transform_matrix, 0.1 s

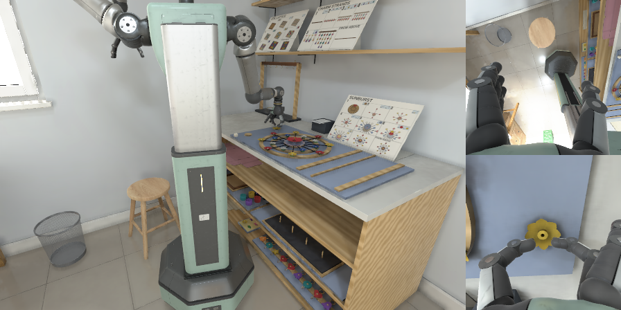R 458 -573 837, 0 0 -100, 95 31 0, 23, tips 0 -21 129, 23 102 129, 0 20 131, -23 101 131. L 411 330 1315, 0 0 -100, 0 -100 0, 126, tips 0 76 145, 23 -74 147, 0 -74 147, -23 -74 147. Base. Camera -1118 34 1308, 91 -17 -38, -19 -98 -2
right matrix: -0.314 0.949 -0.004 0.458 0.949 0.314 0.003 -0.573 0.004 -0.003 -1.000 0.837; gripper: 0.023; thumb: 0.000 -0.021 0.129; index: 0.023 0.102 0.129; middle: 0.000 0.020 0.131; ring: -0.023 0.101 0.131
left matrix: 1.000 0.001 -0.002 0.411 0.001 -1.000 0.001 0.330 -0.002 -0.001 -1.000 1.315; gripper: 0.126; thumb: 0.000 0.076 0.145; index: 0.023 -0.074 0.147; middle: 0.000 -0.074 0.147; ring: -0.023 -0.074 0.147
base: 0.000 0.000 0.000

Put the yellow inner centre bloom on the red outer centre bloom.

right matrix: -0.315 0.949 -0.004 0.458 0.949 0.315 0.003 -0.575 0.004 -0.003 -1.000 0.825; gripper: 0.022; index: 0.023 0.102 0.130; middle: 0.000 0.019 0.131; ring: -0.023 0.104 0.128
left matrix: 1.000 0.001 -0.002 0.411 0.001 -1.000 -0.001 0.329 -0.002 0.001 -1.000 1.315
